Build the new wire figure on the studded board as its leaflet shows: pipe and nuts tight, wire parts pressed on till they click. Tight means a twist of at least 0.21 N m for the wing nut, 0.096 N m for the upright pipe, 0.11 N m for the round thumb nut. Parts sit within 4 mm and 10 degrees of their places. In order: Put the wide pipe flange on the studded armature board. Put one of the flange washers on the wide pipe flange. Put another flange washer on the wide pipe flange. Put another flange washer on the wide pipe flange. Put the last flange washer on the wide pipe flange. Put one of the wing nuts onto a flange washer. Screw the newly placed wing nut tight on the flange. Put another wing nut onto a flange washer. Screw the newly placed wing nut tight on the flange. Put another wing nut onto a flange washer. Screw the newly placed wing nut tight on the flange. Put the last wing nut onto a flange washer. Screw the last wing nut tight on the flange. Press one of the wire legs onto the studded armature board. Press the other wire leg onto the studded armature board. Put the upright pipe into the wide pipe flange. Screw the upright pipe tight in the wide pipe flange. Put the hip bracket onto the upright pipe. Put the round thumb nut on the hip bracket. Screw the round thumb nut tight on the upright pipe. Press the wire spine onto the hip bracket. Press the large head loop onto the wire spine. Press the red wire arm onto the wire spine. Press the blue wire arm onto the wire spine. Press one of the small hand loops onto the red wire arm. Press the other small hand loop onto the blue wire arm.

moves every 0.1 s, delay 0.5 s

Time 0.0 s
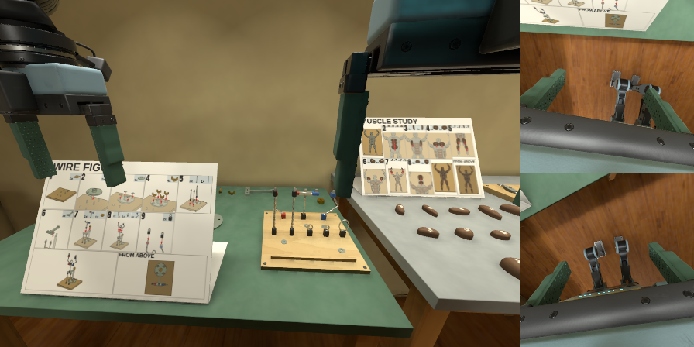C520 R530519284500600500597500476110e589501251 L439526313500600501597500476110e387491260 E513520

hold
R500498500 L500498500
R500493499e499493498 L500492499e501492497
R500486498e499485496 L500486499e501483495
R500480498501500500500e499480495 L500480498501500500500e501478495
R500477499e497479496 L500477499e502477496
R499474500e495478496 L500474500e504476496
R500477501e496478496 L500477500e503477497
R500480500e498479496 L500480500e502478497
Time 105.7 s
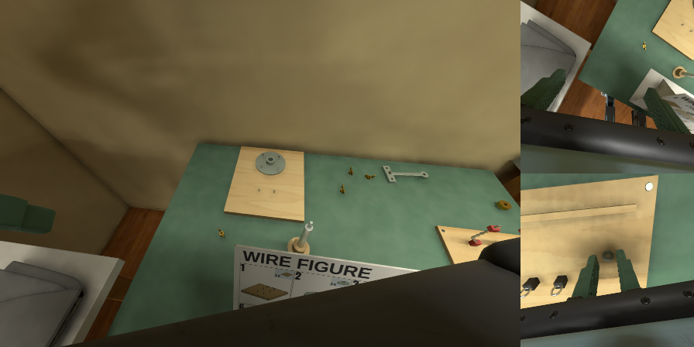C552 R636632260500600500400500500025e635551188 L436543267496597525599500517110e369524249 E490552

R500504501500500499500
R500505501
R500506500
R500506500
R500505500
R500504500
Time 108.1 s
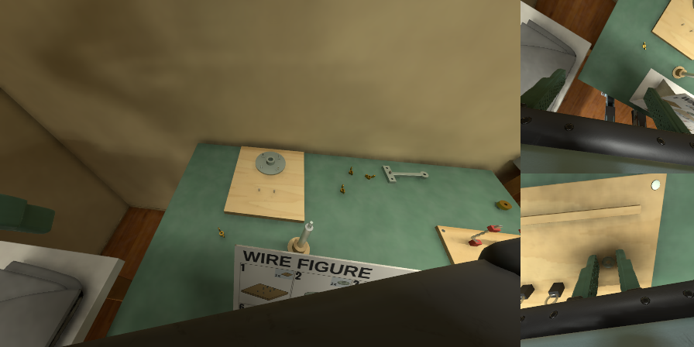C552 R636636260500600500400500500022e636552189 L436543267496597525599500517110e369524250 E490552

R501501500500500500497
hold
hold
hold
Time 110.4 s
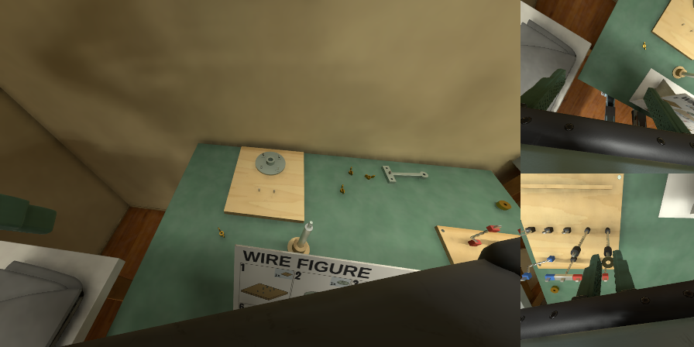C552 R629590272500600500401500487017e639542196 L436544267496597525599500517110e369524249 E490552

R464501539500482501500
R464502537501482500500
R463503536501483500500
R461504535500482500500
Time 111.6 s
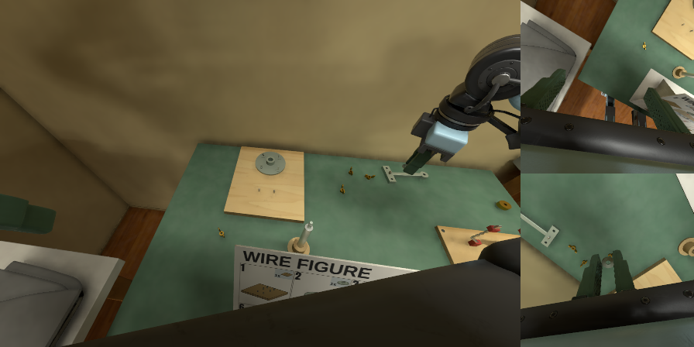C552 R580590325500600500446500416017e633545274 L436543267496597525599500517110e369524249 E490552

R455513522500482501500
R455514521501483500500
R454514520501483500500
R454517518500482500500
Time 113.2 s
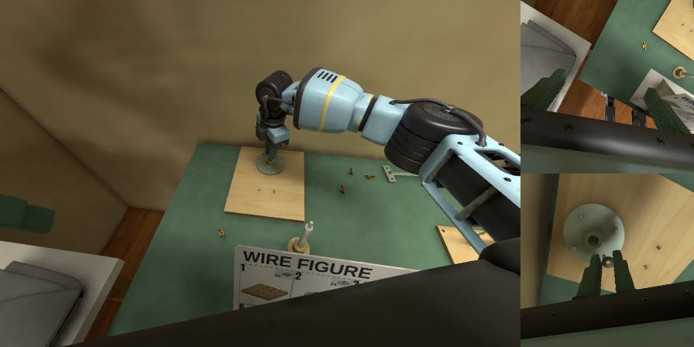C552 R506620360500600499545500411017e565558311 L436543267496597525599500517110e369524250 E490552

hold
hold
Re501492501
Re499485503
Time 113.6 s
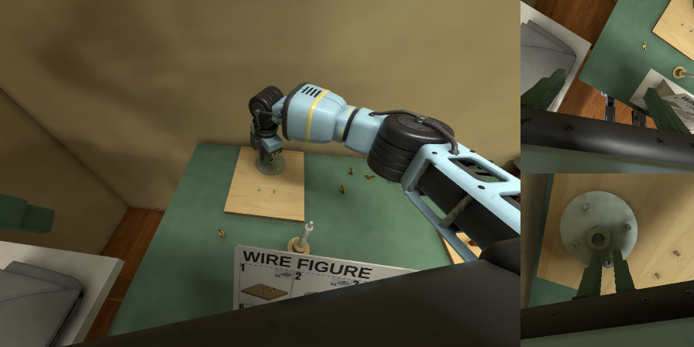C552 R503628360500600500550500413017e560562310 L436543267496597525599500517110e369524250 E490552

Re498484503
Re498485502
Re497486502
Re497488501
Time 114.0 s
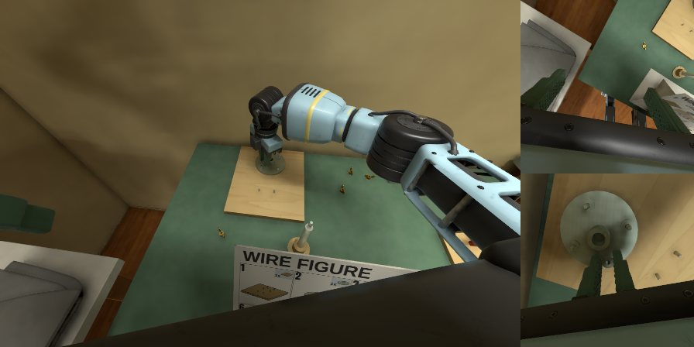C552 R503628360500600500550500413017e560562310 L436543267496597525599500517110e369524250 E490552

hold
hold
hold
hold
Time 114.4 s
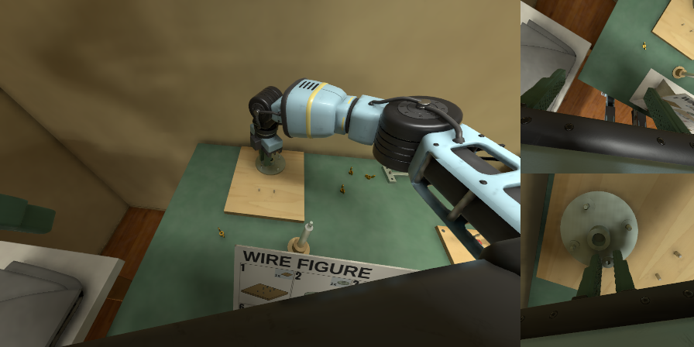C552 R504628361500600500550500413017e560555311 L436543267496597525599500517110e369524250 E490552

hold
R498501499
R496502498
R495502497
R496502497
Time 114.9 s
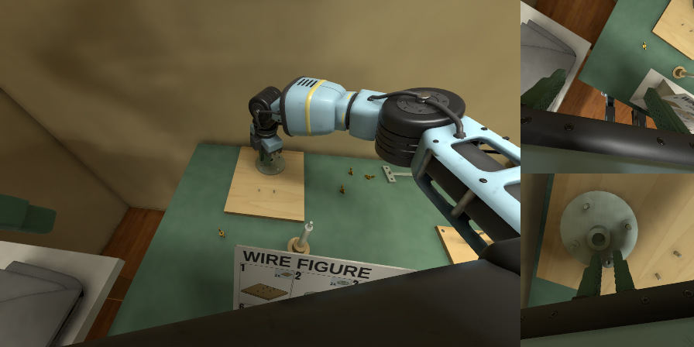C552 R504628361500600500550500413017e559552312 L436544267496597525599500517110e369524250 E490552

R498502498
R500503500
R500503500
R500503500
R500504500
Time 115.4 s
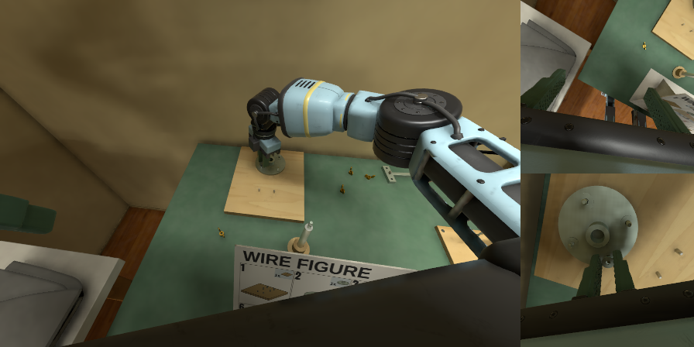C552 R502629360500600500550500413017e558553312 L436544267496597525599500517110e369524249 E490552

R500505500
R500506500
R500506500
R500505500
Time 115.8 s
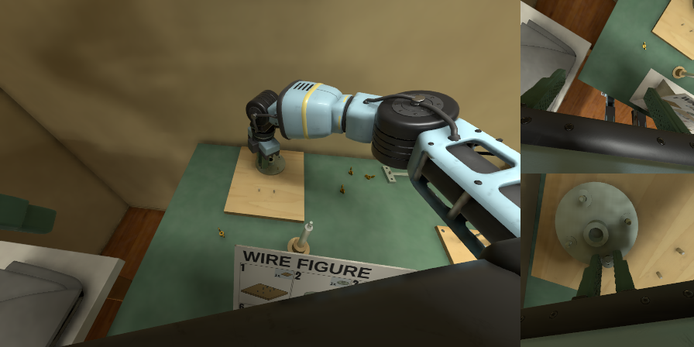C552 R502630359500600500550500413017e558553311 L436544267496597525599500517110e369524249 E490552

R500503500
R500502500
R500502500
R500500500
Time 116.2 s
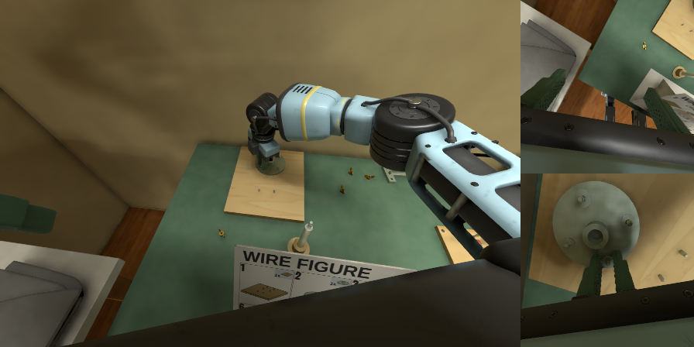C552 R502632359500600500550500413017e557555311 L436544267496597525599500517110e369524250 E490552

hold
hold
hold
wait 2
R500500500500500500505
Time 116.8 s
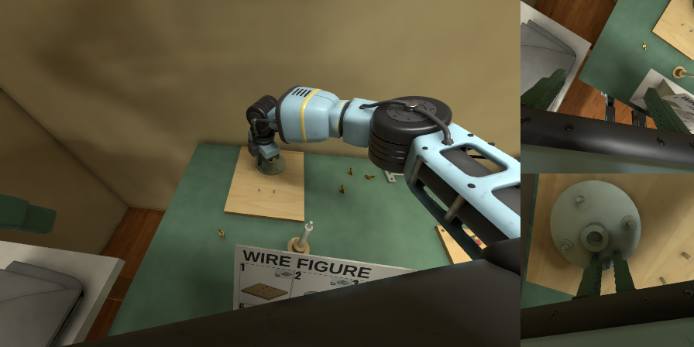C552 R502633359500600500550500413017e557555311 L436544267496597525599500517110e369524250 E490552

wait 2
R500495501
R500488501
R505482500500499500500
R513480499500496500500
R526482500500492500500
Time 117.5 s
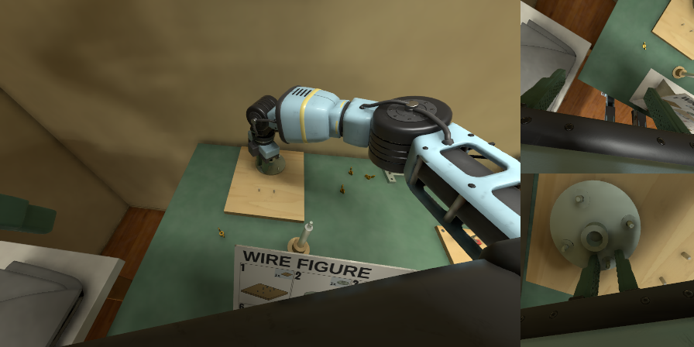C552 R502633359500600500550500413022e557555311 L436544267496597525599500517110e369524250 E490552

R538486499500488500500
R546489499500486500500
R549492499500485500500
R549496499500484500500
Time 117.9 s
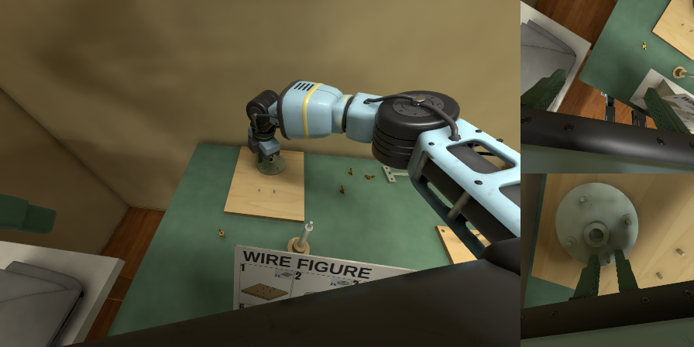C552 R503629359500600500551500414022e559553312 L436544267496597525599500517110e369524249 E490552

R549499499499484500503
R550500499499485500500
R550501499500485500500e535496487
R549504499500484500500
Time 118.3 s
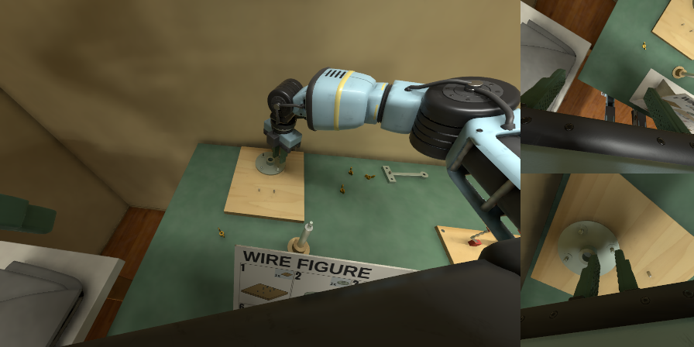C552 R518622359500600500564500423022e575548311 L436544267496597525599500517110e369524249 E490552

R549505499500484500500
R549508499500485499500
R548510500500485499500
R544514500500486500500
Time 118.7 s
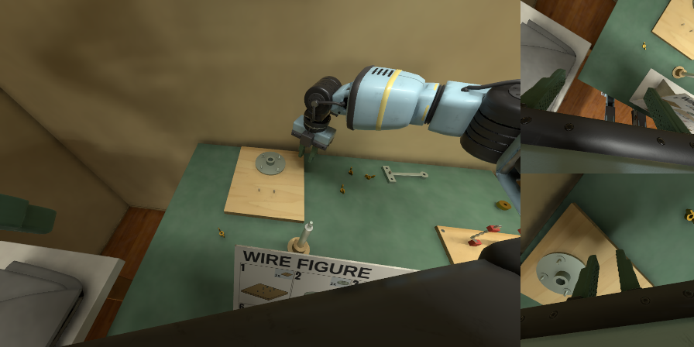C552 R540621358500600500581500441025e593546306 L436544267496597525599500517110e369524249 E490552

R539518499500487500500
R528518499500490500500
R514515500500495500500
R505510501
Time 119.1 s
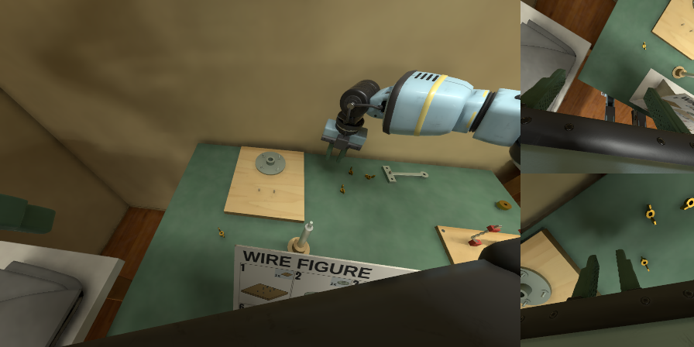C552 R562623358500600500592500462025e607546299 L436543267496597525599500517110e369524249 E490552

hold
hold
hold
hold
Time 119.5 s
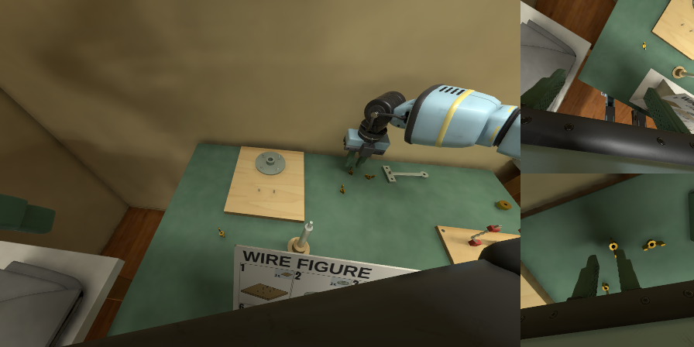C552 R578630357499600500598500480025e614550294 L436543267496597525599500517110e369524250 E490552

R500500499
R501502499500499500500
R501504498500498500500
R501505499
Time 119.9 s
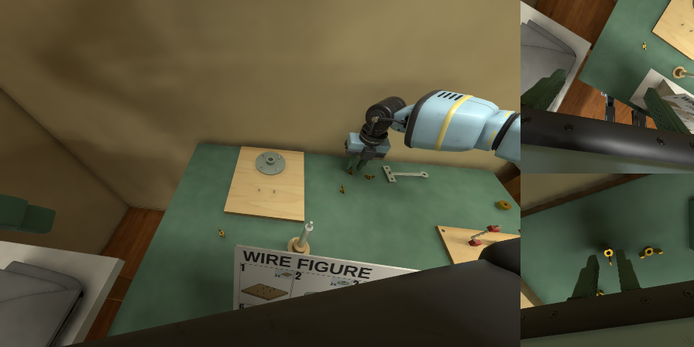C552 R580632357500600500598500481025e614551294 L436543267496597525599500517110e369524250 E490552

R500506500e498499501
R500506500
R500505500
R500506500
R500506500
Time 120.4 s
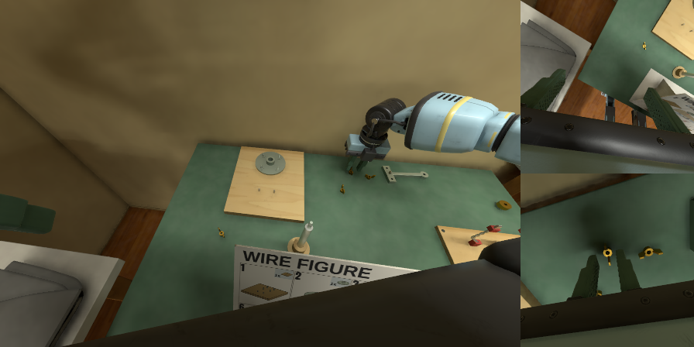C552 R580634357500600500599500483025e614551294 L436543267496597525599500517110e369524250 E490552

R500506500
R500505500
R500505500
R500504500
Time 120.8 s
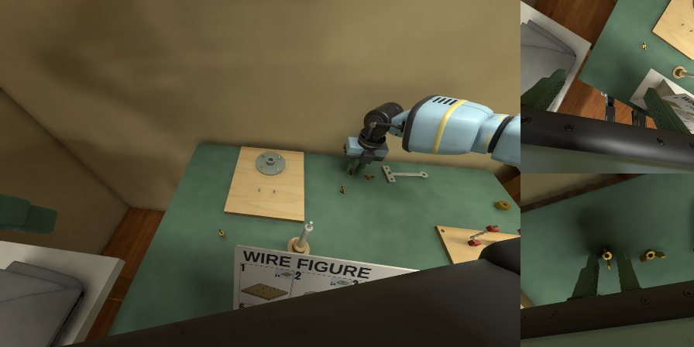C552 R580636357500600500599500483025e614552294 L436544267496597525599500517110e369524250 E490552

R500503500
R500503500
R500504500
R500500500
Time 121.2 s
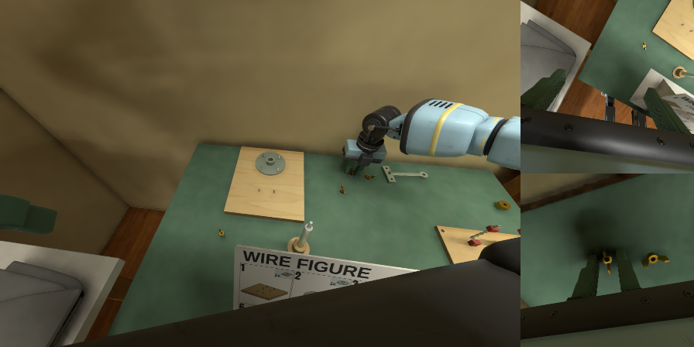C552 R580639357500600500599500483025e613553295 L436544267496597525599500517110e369524250 E490552

hold
hold
hold
hold
hold
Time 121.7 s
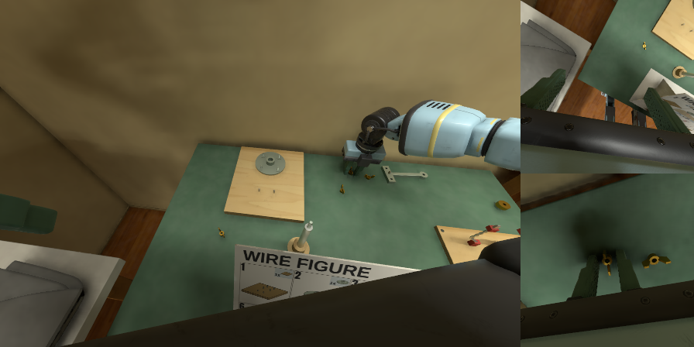C552 R580640357500600500599500483025e613554295 L436544267496597526599500517110e369524250 E490552

hold
R500499500500500500475
hold
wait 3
R500497500
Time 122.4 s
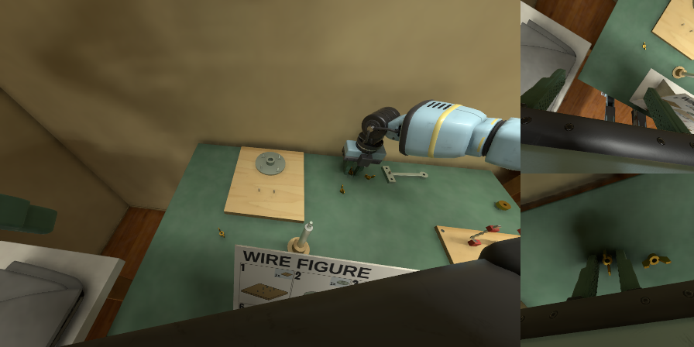C552 R580640357500600500599500483025e613554295 L436544267496597525599500517110e369524250 E490552

R499493500
R493484500500503500500
R485477500500507500500
R472475501500512500500
R460478501499516500500
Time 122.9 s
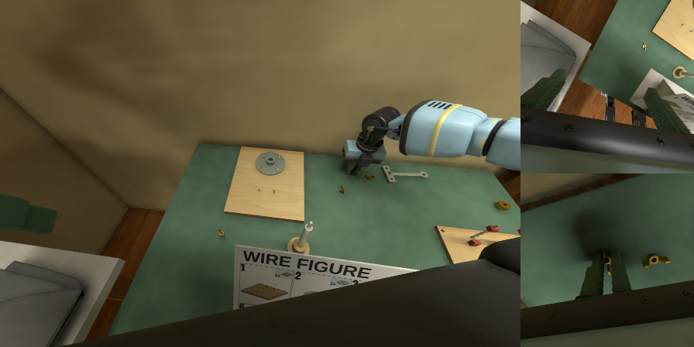C552 R580639357500600500599500483012e613553295 L436544267496597525599500517110e369524250 E490552

R455482501499517500500
R453486501500518500500
R451489501500518500500e471494517
R451492501500518500500e469495516
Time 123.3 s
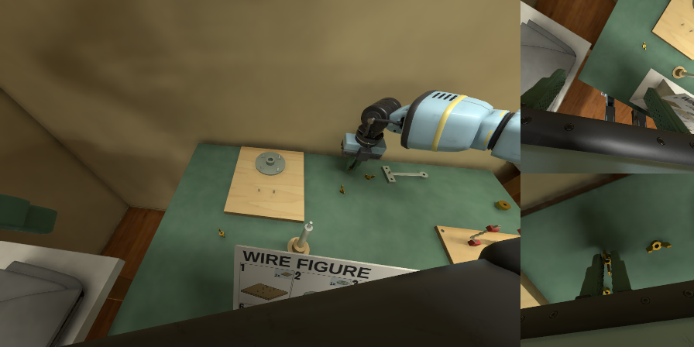C552 R575631357500600500597501476012e613551295 L436544267496597525599500517110e369524250 E490552

R451493501500518500500e467497515
R451496501500518500500
R451498501500518500500
R451499501500518500500
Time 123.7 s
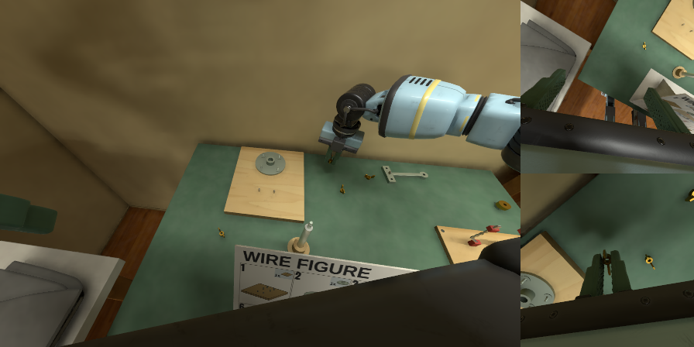C552 R555624358500600500587500451012e605548301 L436544267496597525599500517110e369524250 E490552

R451502501500518500500
R451505501500517501500
R454509501500516501500
R461512501501514500500
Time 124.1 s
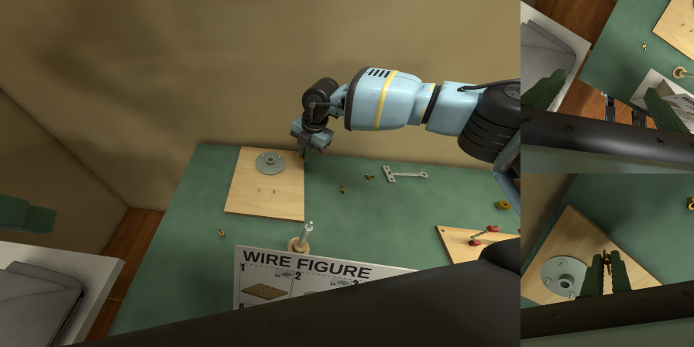C552 R533621358500600500570500429012e590547308 L436544267496597525599500517110e369524250 E490552

R475514500501509500500
R488512500500504500500
R496507500
R499502500
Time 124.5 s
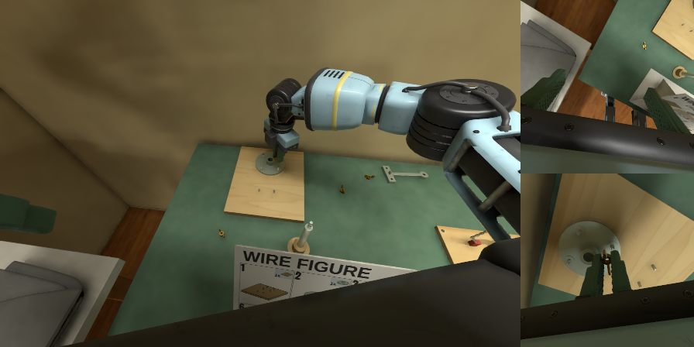C552 R512623359500600499549500413012e572549312 L436544267496597525599500517110e369524250 E490552

hold
hold
R500500500
R498500500
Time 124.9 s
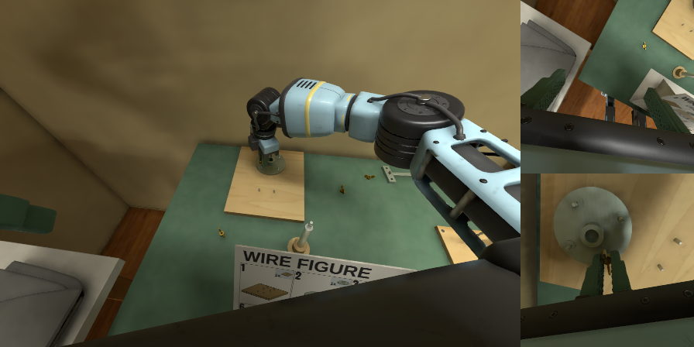C552 R502628359500600499538499407012e559553312 L436544267496597525599500517110e369524250 E490552

R495501499
R495501498
R497502499
R499503500
R500503500
R500503500
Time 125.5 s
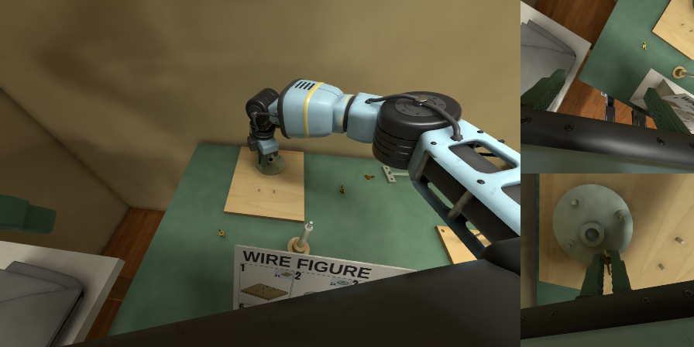C552 R501628359500600499538500408012e558554311 L436544267496597525599500517110e369524249 E490552

R500504500
R500505500
R500505500
R500504500
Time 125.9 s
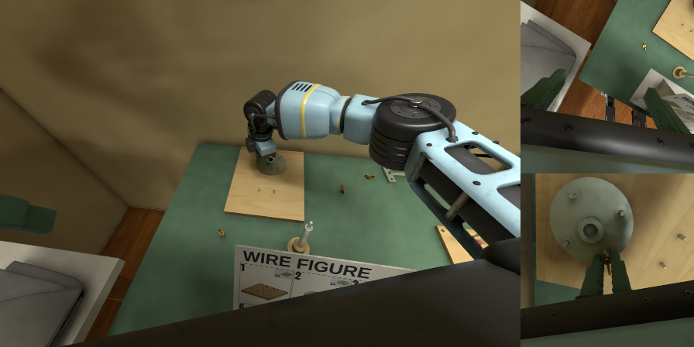C552 R500629359500600499538500408012e557554311 L436544267496597525599500517110e369524250 E490552

R500502500
R500500500
hold
hold
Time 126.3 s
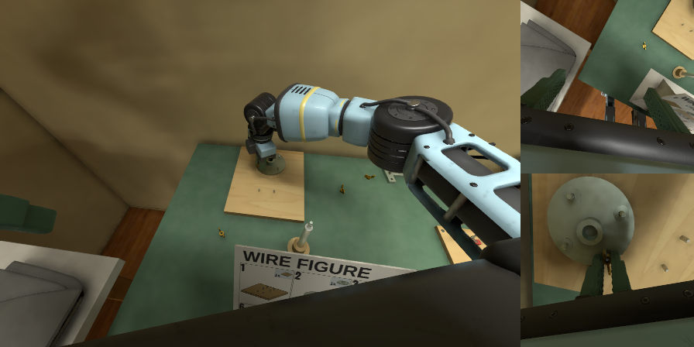C552 R500631359500600499538499408012e557555311 L436544267496597525599500517110e369524250 E490552

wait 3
R500500500500524500500
R500500500500548500500
R500500500500556500500
R500500500500555500500
R500500500500556500500
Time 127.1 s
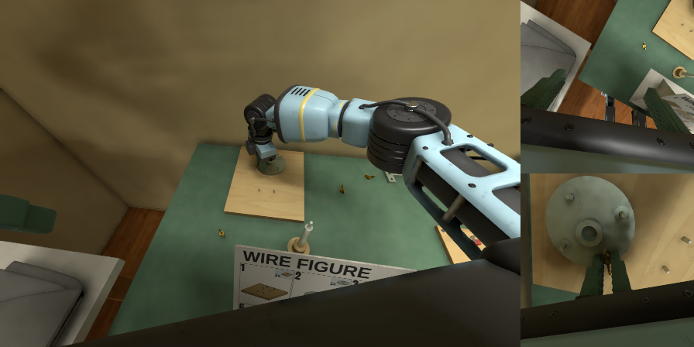C552 R500632359500600500538500408012e557556311 L436544267496597525599500517110e369524250 E490552

R500500500500556500500
R500500500499556500500
R500500500499556500500
R500500500499556499500
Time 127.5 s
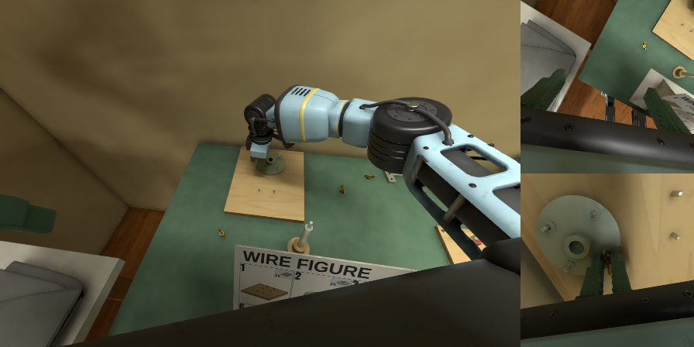C552 R500632359500600500472500404012e557556311 L436544267496597525599500517110e369524249 E490552

R500500500500555500500e499496501
R500500500500556500500
R500500500499556500500
R500500500499556500500
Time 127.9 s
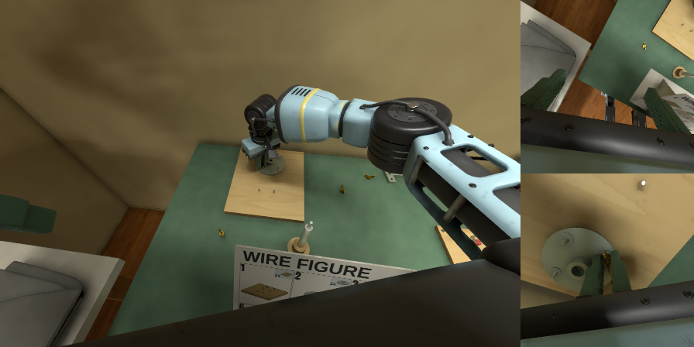C552 R500632359500600500409500458012e557556311 L436544267496597525599500517110e369524250 E490552

R500500500500556499500
R500500500500556499500
R500500500500556500500
R499500500500556500500
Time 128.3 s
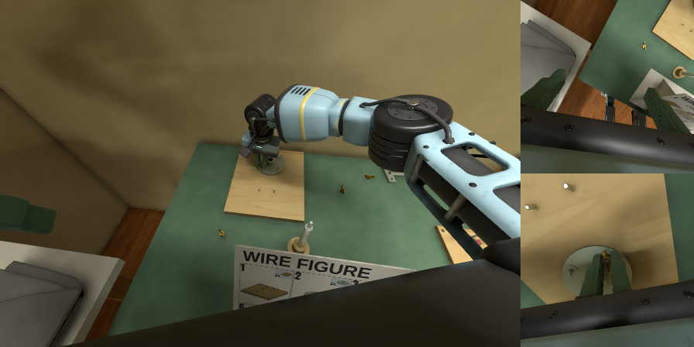C552 R500632359500600500409500541012e557555311 L436544267496597525599500517110e369524250 E490552

R499500500499552500500
R499500501500532500500
hold
hold
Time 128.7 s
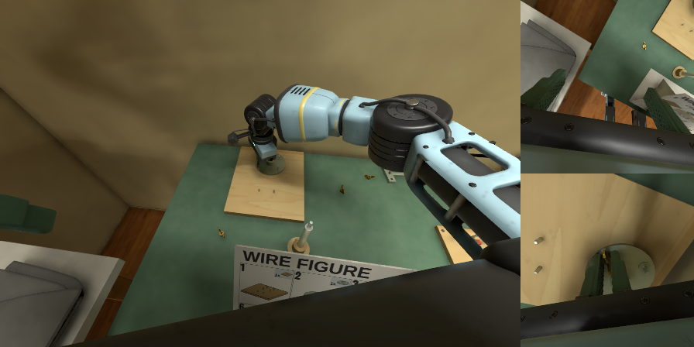C552 R501632359500600500471500596012e556555311 L436544267496597525599500517110e369524250 E490552

hold
R500500500
hold
hold
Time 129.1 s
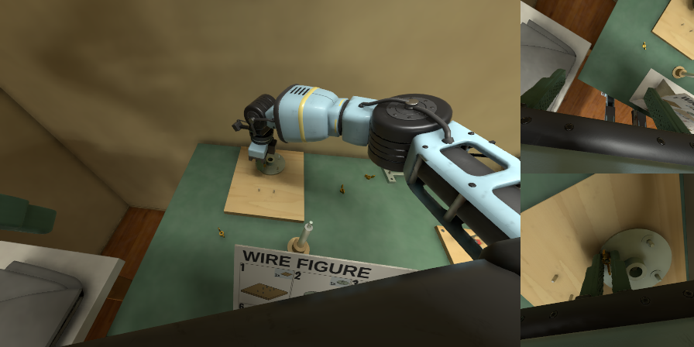C552 R501632359500600500530500595012e556555311 L436544267496597525599500517110e369524250 E490552

hold
R500500500500500500510
R500500500500500500507
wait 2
R500496500500497500500
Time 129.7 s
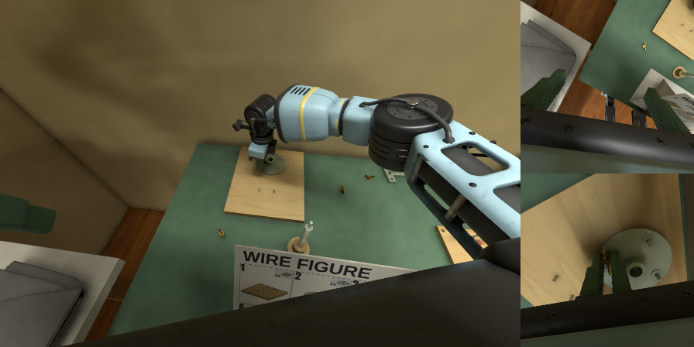C552 R501632359500600500530500595012e557554311 L436544267496597525599500517110e369524250 E490552

R500486500500490500500
R500481500500481500506
R500488500500471500500
R500497500500462500500
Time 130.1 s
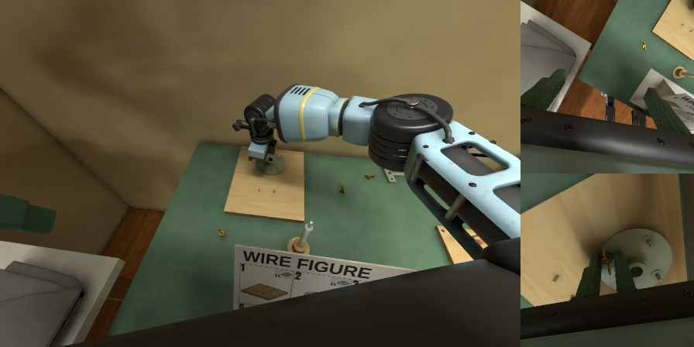C552 R501632359500600500530500595019e556555311 L436544267496597525599500517110e369524250 E490552

R500500500500453500500
R500501500500447500500
R500501500500444500500
R500500500500444500500
